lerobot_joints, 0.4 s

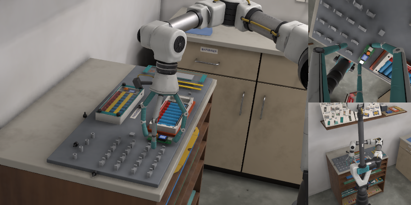R joints 103 40 -99 108 -83 77 -26, 467 -44 35, -1 14 -99, 5 -99 -14, 91, tips 0 -52 200, 45 26 199, -45 26 199. Torso joints 272. Base. Camera 109 1169 757, 27 -86 -43, -94 -33 7
{"j1.pos": 103.3, "j2.pos": 39.6, "j3.pos": -98.9, "j4.pos": 108.3, "j5.pos": -82.5, "j6.pos": 77.1, "j7.pos": -25.7, "grip.pos": 52, "thumb_x.pos": 0.0, "thumb_y.pos": -51.9, "thumb_z.pos": 199.6, "index_x.pos": 45.0, "index_y.pos": 25.8, "index_z.pos": 199.3, "middle_x.pos": -45.1, "middle_y.pos": 25.8, "middle_z.pos": 199.1, "t1.pos": 272.0, "forward.pos": 0.0, "left.pos": 0.0, "turn_left.pos": 0.0}

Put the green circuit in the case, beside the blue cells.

{"j1.pos": 103.3, "j2.pos": 39.7, "j3.pos": -99.0, "j4.pos": 108.5, "j5.pos": -82.6, "j6.pos": 77.1, "j7.pos": -25.6, "grip.pos": 46, "thumb_x.pos": 0.0, "thumb_y.pos": -46.9, "thumb_z.pos": 199.6, "index_x.pos": 40.0, "index_y.pos": 23.8, "index_z.pos": 199.2, "middle_x.pos": -40.1, "middle_y.pos": 23.8, "middle_z.pos": 199.1, "t1.pos": 272.1, "forward.pos": -0.1, "left.pos": 0.0, "turn_left.pos": 0.0}
